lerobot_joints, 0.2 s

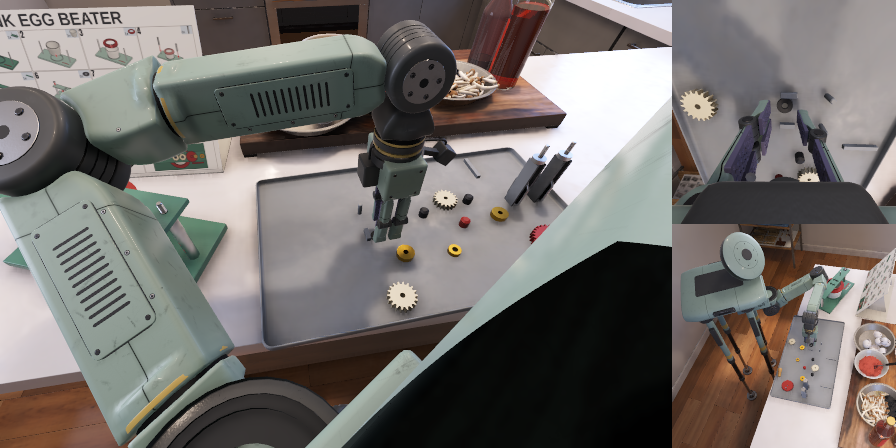R joints -7 109 70 124 63 95 -4, 406 -313 46, 0 0 -100, 89 -45 0, 34. Torso joints 613. Base. Head -40 50. Camera 215 -49 422, 49 -41 -77, -64 -76 0
{"j1.pos": -7.3, "j2.pos": 109.4, "j3.pos": 70.3, "j4.pos": 123.7, "j5.pos": 62.9, "j6.pos": 94.5, "j7.pos": -4.2, "grip.pos": 28, "t1.pos": 612.9, "forward.pos": 0.0, "left.pos": 0.0, "turn_left.pos": 0.0, "pan.pos": -40.1, "tilt.pos": 50.5}

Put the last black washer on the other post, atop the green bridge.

{"j1.pos": -7.7, "j2.pos": 107.7, "j3.pos": 71.3, "j4.pos": 125.0, "j5.pos": 64.7, "j6.pos": 94.3, "j7.pos": -0.4, "grip.pos": 28, "t1.pos": 613.0, "forward.pos": 0.0, "left.pos": -0.1, "turn_left.pos": 0.0, "pan.pos": -40.1, "tilt.pos": 50.5}
